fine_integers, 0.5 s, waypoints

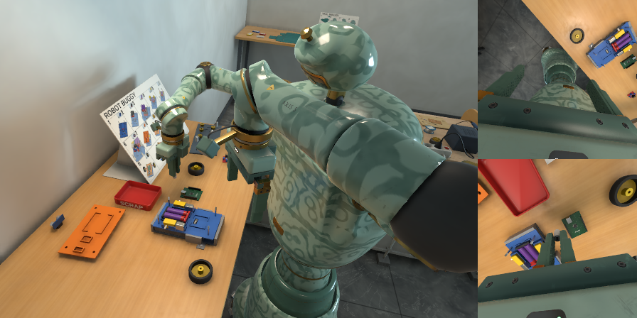R 393 -291 123, 0 -1 -100, -75 -67 1, 11. L 333 102 350, 0 0 -100, 0 -100 0, 110. Base. Camera 530 480 728, -35 -74 -57, -92 37 9
39307,-29099,12320,28590,-12779,46,1099,33322,10248,34974,-31405,-16,19,11000,0,0,0

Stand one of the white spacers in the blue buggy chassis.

42506,-22679,10601,30052,-9095,113,0,33332,10242,34988,-31414,-14,8,11000,15,15,1
